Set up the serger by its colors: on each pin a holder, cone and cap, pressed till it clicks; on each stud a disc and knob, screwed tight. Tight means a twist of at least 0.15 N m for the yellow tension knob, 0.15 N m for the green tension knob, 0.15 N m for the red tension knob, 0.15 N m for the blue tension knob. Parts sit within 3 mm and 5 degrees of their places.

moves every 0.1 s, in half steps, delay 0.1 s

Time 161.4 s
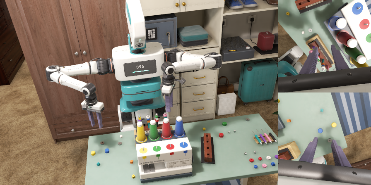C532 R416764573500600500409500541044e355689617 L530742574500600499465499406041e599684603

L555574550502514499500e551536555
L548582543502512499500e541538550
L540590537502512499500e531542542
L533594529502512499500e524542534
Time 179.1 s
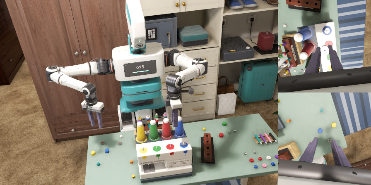C532 R416764573500600500409500541044e355689617 L527738526500600501510501400024e569686586

L480600484
L493588493
L497566499
L500536500
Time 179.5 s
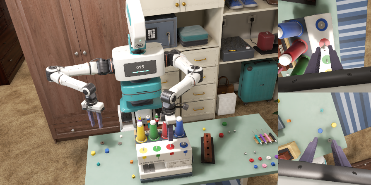C532 R416764573500600500409500541044e355690617 L523756523500600500510500400024e567693584

hold
hold
hold
L501506502
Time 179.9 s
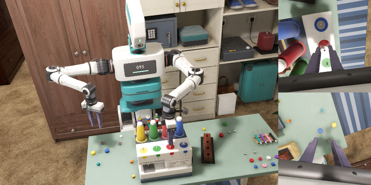C532 R416764573500600500409500541044e355690617 L523760523500600500510500400024e568696584

L501512502
L501518502
L500520500
L500524500
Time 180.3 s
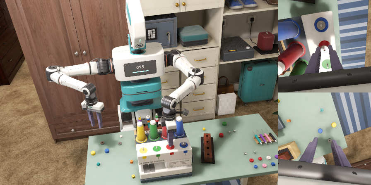C532 R416764573500600500409500541044e355690617 L523763524500600500510500400024e568697584

L500526500
L500522500
L500516500
hold
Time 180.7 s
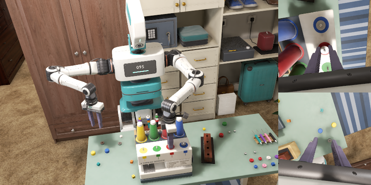C532 R416764573500600500409500541044e355690617 L523768524500600500510500400024e568699584

hold
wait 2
L500500500500500500514
hold
hold
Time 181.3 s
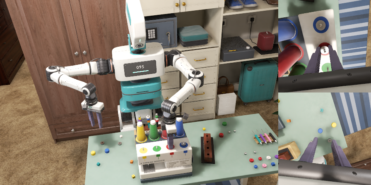C532 R416764573500600500409500541044e355690617 L523769524500600500510500400028e568700584

hold
R503504501 L500496500
R511520507 L500474500
R526542515 L502448499
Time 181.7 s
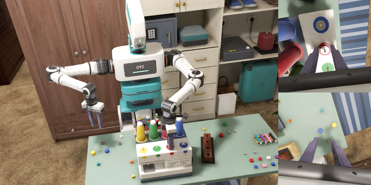C532 R417765574500600500409500541044e355690617 L523768524500600500510500400038e568700584

R540564522 L507422503
R549580528 L511404507
R552586531 L524400516
R552586531 L540408527
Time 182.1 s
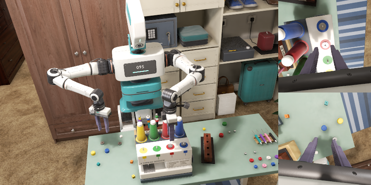C532 R425780579499600500409499541044e359690609 L525750525500600499510499400038e569692585

R552586531 L561430537
R554586530 L577452546502500499507
R550588527 L586480554
R547586525 L587500556
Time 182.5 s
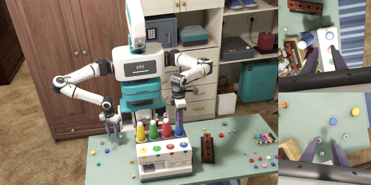C532 R437799586499600500409499541044e369696594 L539736533500600499510499400038e581685591

R534574521e535568473 L588516558
R522558512e516560492 L587524556
R508532505 L587528556
L587528556
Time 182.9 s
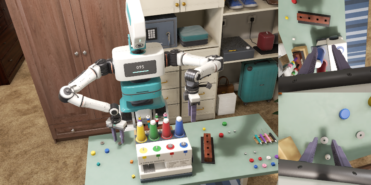C532 R443814590499600500409499541044e378710587 L558739546500600499510499400045e600688604

R500500500 L589528555
L588528553
L586530554e546514577
L586530554e541514580
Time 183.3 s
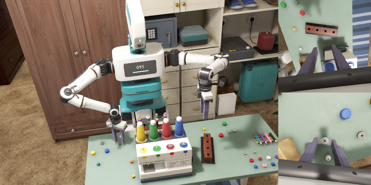C532 R443814589500600500409500541044e378711587 L580747560500600499510499400045e616694624

L586532554e535514582
L584536554
L581542550
L575548547
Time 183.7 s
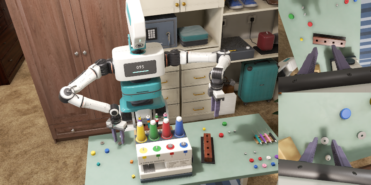C532 R443814589500600500409500541044e378711587 L596753570500600500510500400045e621696638

L556552536
L534548521
L515528509
hold
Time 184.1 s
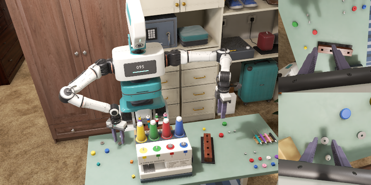C532 R443814589500600500409500541044e378711587 L607764577500600500510500400045e624699650

hold
hold
hold
L499500498
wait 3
R500510500
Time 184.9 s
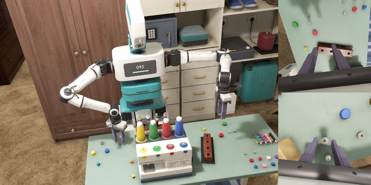C532 R443814589500600500409500541044e378711587 L607764577500600500510500400045e624699650

R498520501
R498522501
R499516498
hold
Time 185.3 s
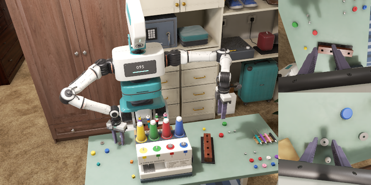C532 R443818589500600500409500541044e378713587 L607764577500600500510500400045e624699650

hold
R500500500500500500475
hold
hold
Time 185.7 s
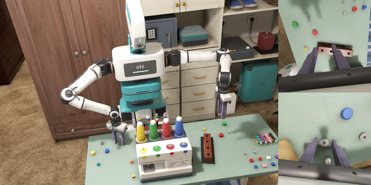C532 R443819589500600500409500541041e379713587 L607764577500600500510500400045e624699650

hold
hold
hold
R500474500500500500493
R500446500
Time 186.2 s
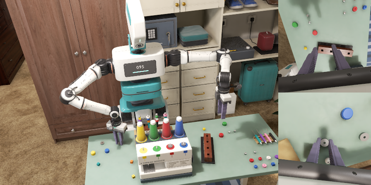C532 R443818589500600500409500541025e379713587 L607764577500600500510500400045e624699650

R500420500500500500504
R500404500
R500394500
R501392502503500501500e485440514 Le502500499
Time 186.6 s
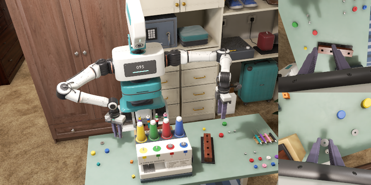C532 R443799589500600499409501541024e374705589 L607764577500600500510500400045e624699650

R500394500e490438514
R500394500
R500394500
R500394500
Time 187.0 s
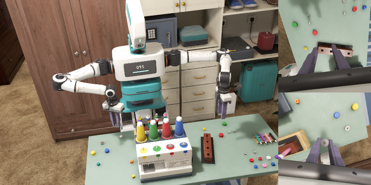C532 R443773589500600500409500541025e370690594 L607764577500600500510500400045e624699650

R505396490
R514404477
R530428450e532456480
R546450426
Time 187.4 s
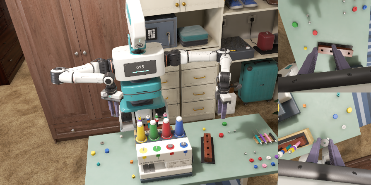C532 R445755586500600500409500541025e370683596 L607764577500600500510500400045e624699650

R554462414
R553468412
R551468411
R553468412
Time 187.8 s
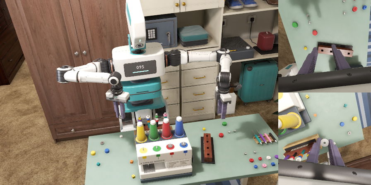C532 R457746568500600502409499541025e382677586 L607764577500600500510500400045e624699650

R553468412e569482466
R553468412e569484471
R552468410e575490472 L500500500
R552468410e581492475
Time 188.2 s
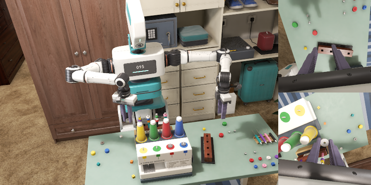C532 R470738546500600502409499541025e402674577 L607764577500600500510500400045e624699650

R552468410
R552470413
R549476417
R546484419
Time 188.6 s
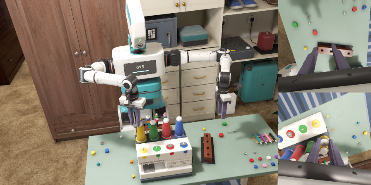C532 R481732528500600502409499541025e423674573 L607764577500600500510500400045e624699650

R534522441
R516572469
R503600486
R498606494
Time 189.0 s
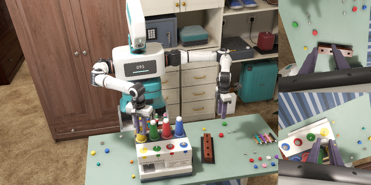C532 R486744520500600501409499541025e432681571 L607764577500600500510500400045e624699650

R500592500
R501572502
R500544500
hold
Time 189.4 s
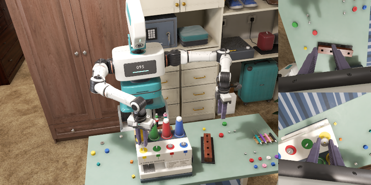C532 R486759520500600501409499541025e430688570 L607764577500600500510500400045e624699650

hold
R500498500
hold
R499504498
R499510498
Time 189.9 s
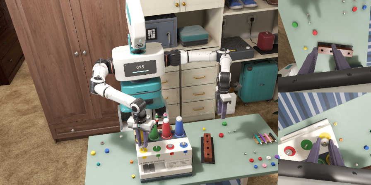C532 R486760520500600501409500541025e430689569 L607764577500600500510500400045e624699650

R498516501
R498518501
R500522500
R500526500
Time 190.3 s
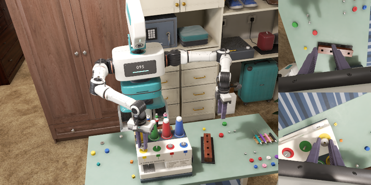C532 R486764520500600501409500541025e430691569 L607764577500600500510500400045e624699650

R500524500
R500518500
R500510500
hold
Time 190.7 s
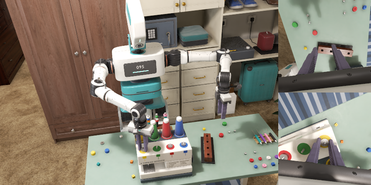C532 R486768520500600501409500541025e430693569 L607764577500600500510500400045e624699650

hold
R500500500500500500514
hold
hold
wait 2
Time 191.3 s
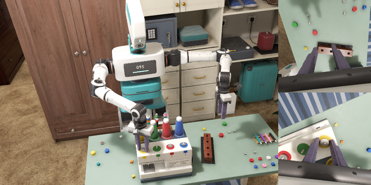C532 R486768520500600501409500541039e430693569 L607764577500600500510500400045e624699650

hold
hold
R500482500500502500500
R500460500
R489438512502504499500
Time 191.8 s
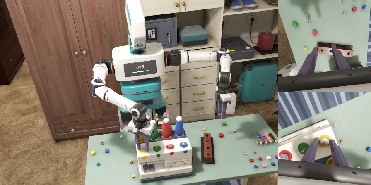C532 R486766519500600500409500542039e430692569 L607764577500600500510500400045e624699650

R475428528503504498500e459450507
R455456545503506498500e430462509
R441502561503506498505e408488511
R436534567506506498500e404504516
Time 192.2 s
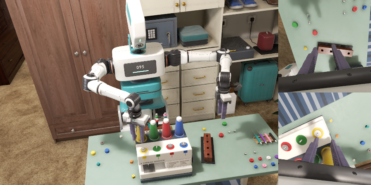C532 R479755527501600502411500545039e421684570 L607764577500600500510500400045e624699650

R434544568506506498500
R436548567506506498500
R436550567505506497500
R436550567503506498500
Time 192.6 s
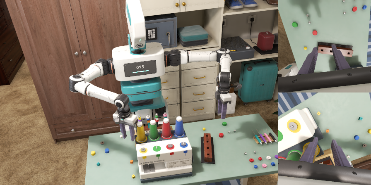C532 R465765541503600505413500549044e400686574 L607764577500600500510500400045e624699650

R437548566504506500500
R437548566504506500500
R437548566506506498500
R437546566505506497500
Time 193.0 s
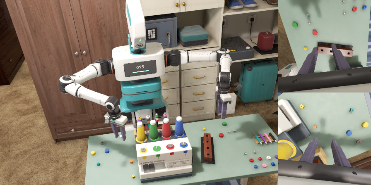C532 R451775556505600507415500553044e384691582 L607764577500600500510500400045e624699650

R437548566503506498500e439514553
R437548566504506500500e441518556
R437546566504506500500e442524562
R436548567504504500500e447520566 Le500494500
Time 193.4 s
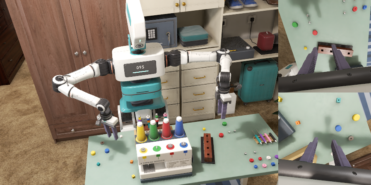C532 R437786570507599509418500557044e369695594 L607764577500600500510500400045e624700650

R436546564503504498500
R436548564503506498500
R439550564503506498500
R445558559503506498500
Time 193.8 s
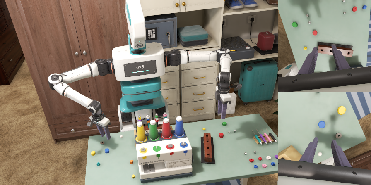C532 R421798586510599512421501561044e356701614 L607764577500600500510500400045e624699650

R450568553503506498500
R466568536
R485560517503502501500
R495540503
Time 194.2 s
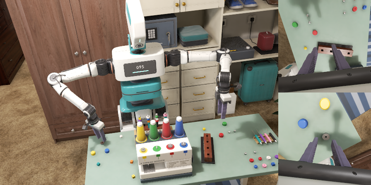C532 R414810594511599513422501563044e353704621 L607764577500600500510500400045e624699650

R497516499500502500500
hold
hold
R503508501
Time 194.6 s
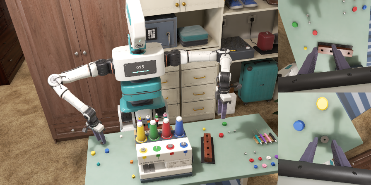C532 R413814594511598513423500564044e354705619 L607764577500600500510500400045e624699650

R503518501
R501520502
R502514499
R500508500
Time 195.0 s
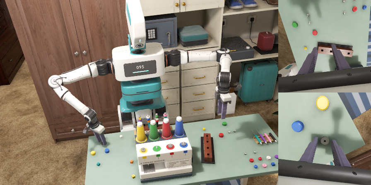C532 R414818594511598513423500564044e355706617 L607764577500600500510500400045e624699650

hold
hold
R500500500500500500476
hold
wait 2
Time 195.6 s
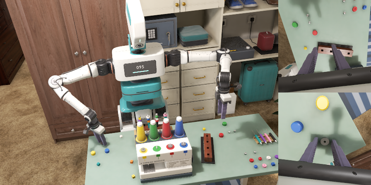C532 R414818594511598513423500564044e355706617 L607764577500600500510500400045e624699650

hold
hold
hold
hold
R500474500500502500490
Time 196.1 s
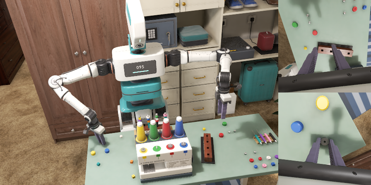C532 R414818594511598513423500564026e355706617 L607764577500600500510500400045e624699650

R500444500500504500500
R500416500500508500500
R500400500500510500500
R500394500501512502500
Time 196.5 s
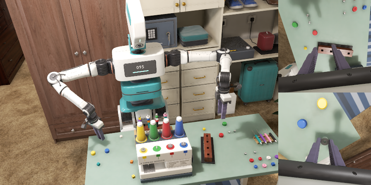C532 R414804594512599512426501567026e352704624 L607764577500600500510500400045e624699650

R503392501503514501500
R507392496502514499500
R511394491502512499500
R519396486503512501500
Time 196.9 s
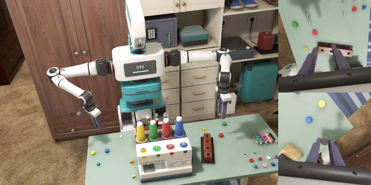C532 R414781593513599511433501574026e350701634 L607764577500600500510500400045e624699650

R528400477503514501500
R542408466500514500500
R554416459500512500500
R563426451502512499500e530456413
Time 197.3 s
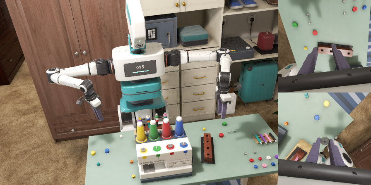C532 R423757586514599510442500581026e353696623 L607764577500600500510500400045e624699650

R571438444502514499500
R576452438499514498500
R581464437499514498500
R582470434499514498500
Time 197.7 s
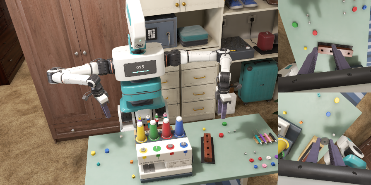C532 R440746574515598509450499587026e364687603 L607764577500600500510500400045e624699650

R583474433499512498500
R583474433497512499500
R582476434497514499500e578470439
R582476434499514498500e580470447
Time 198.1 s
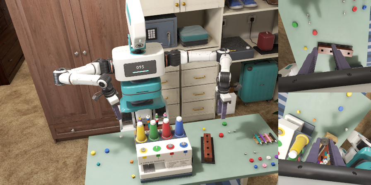C532 R458740559515599508459499591026e380680587 L607764577500600500510500400045e624699650

R583474433499512498500
R582474432497512499500
R582476432497514499500
R581478433497514499500
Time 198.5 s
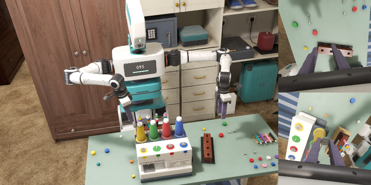C532 R476735545516598506468499595026e400676577 L607764577500600500510500400045e624699650

R581484433497514499500
R582496432497514499500
R582512432497514499500
R574536437497512499500
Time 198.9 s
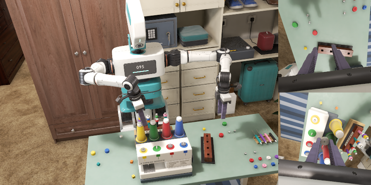C532 R492733533517598505477499597026e417676573 L607764577500600500510500400045e624699650

R562562444497512499500
R543584459497514499500
R523596473497514499500
R509588485
